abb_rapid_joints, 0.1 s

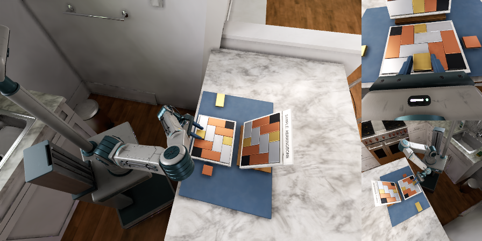R joints -127 -60 -104 142 -122 94 -45, 499 -66 66, 60 -52 -60, -66 -75 0, 48. Torso joints 559. Base. Camera 242 -425 988, 19 45 -87, 89 -46 -4
MoveAbsJ [-127.1,-60.3,-103.7,142.4,-122.2,94.2,-45.1], vmax, fine, tool0;
g_MoveTo 48.1;
Set_torso [559.4];
Set_base [0.0,0.0,0.0];

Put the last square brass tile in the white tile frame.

MoveAbsJ [-127.3,-60.6,-104.2,142.4,-122.7,94.2,-44.8], vmax, fine, tool0;
g_MoveTo 37.4;
